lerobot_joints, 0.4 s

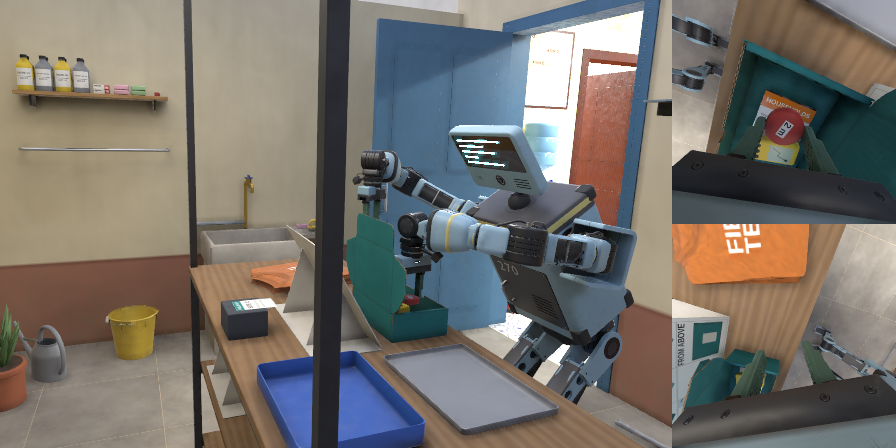R joints 157 48 -101 90 -67 105 -78, 513 -304 258, 0 0 -100, -86 -50 0, 50. L joints 133 17 -94 82 -80 91 -16, 558 59 100, 1 0 -100, 99 17 1, 50. Torso joints 335. Base. Camera 1283 1283 560, -37 -91 -18, -93 37 3
{"right_j1.pos": 157.1, "right_j2.pos": 48.4, "right_j3.pos": -101.0, "right_j4.pos": 89.6, "right_j5.pos": -66.5, "right_j6.pos": 105.5, "right_j7.pos": -78.0, "right_grip.pos": 45, "left_j1.pos": 132.9, "left_j2.pos": 17.4, "left_j3.pos": -93.8, "left_j4.pos": 82.0, "left_j5.pos": -79.9, "left_j6.pos": 90.9, "left_j7.pos": -15.8, "left_grip.pos": 46, "t1.pos": 335.0, "forward.pos": 0.0, "left.pos": 0.0, "turn_left.pos": 0.0}

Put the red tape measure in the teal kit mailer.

{"right_j1.pos": 157.1, "right_j2.pos": 48.4, "right_j3.pos": -101.0, "right_j4.pos": 89.6, "right_j5.pos": -66.5, "right_j6.pos": 105.5, "right_j7.pos": -78.0, "right_grip.pos": 45, "left_j1.pos": 127.9, "left_j2.pos": 17.8, "left_j3.pos": -96.2, "left_j4.pos": 83.7, "left_j5.pos": -84.2, "left_j6.pos": 86.2, "left_j7.pos": -14.7, "left_grip.pos": 37, "t1.pos": 335.0, "forward.pos": 0.1, "left.pos": 0.0, "turn_left.pos": 0.0}
